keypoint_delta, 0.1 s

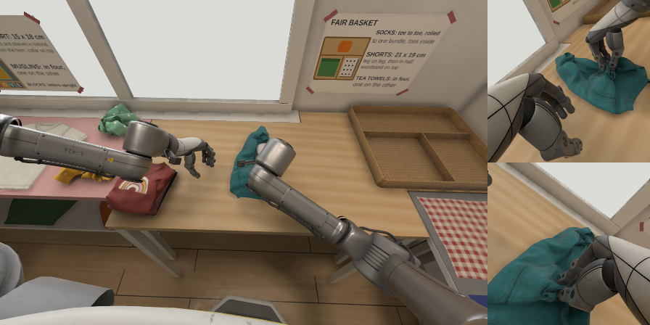R 58 605 446, -5 100 0, 4 0 100, 1, tips 16 38 135, 25 54 136, 4 56 136, -12 51 132. L -131 567 421, 17 98 -12, -57 0 -82, 41, tips 14 -22 134, 25 -80 135, 6 -80 135, -12 -81 131. Base. Head 9 52. Camera 1496, 0 79 62, 100 0 0

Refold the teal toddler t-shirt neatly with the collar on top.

R500498500500500504499500495t507547474i492474486m502485492r500500500 L500500500497500496503500504t500500500i500500500m500500500r500500500 B500500500
